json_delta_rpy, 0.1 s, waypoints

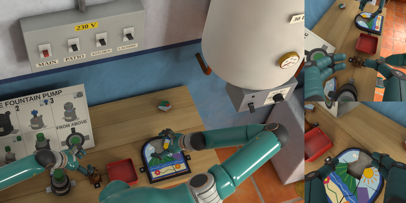R 377 -247 72, 49 45 -75, 71 -71 3, 80, tips 0 -49 145, 12 48 146, -12 48 147. L 367 60 149, 14 -65 -75, -98 -22 1, 39, tips 0 29 130, 12 -27 131, -12 -28 131. Base. Camera -425 226 1811, 49 -25 -84, -36 -93 7

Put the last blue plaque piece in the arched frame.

{"right": {"position": {"x": -1.1, "y": -0.1, "z": 0.4}, "rotation": {"roll": 0.0, "pitch": -0.1, "yaw": 0.0}, "grip": 0.64, "thumb": {"thumb_x": 0.0, "thumb_y": -0.2, "thumb_z": 0.0}, "index": {"index_x": 0.0, "index_y": 0.3, "index_z": 0.0}, "middle": {"middle_x": 0.0, "middle_y": 0.3, "middle_z": 0.0}}, "left": {"position": {"x": -1.3, "y": -0.9, "z": 0.3}, "thumb": {"thumb_x": 0.0, "thumb_y": -0.1, "thumb_z": 0.0}, "index": {"index_x": 0.0, "index_y": 0.8, "index_z": -0.1}, "middle": {"middle_x": 0.0, "middle_y": -0.1, "middle_z": 0.0}}, "base": {"forward": 2.8, "left": 28.1, "turn_left": 2.6}}
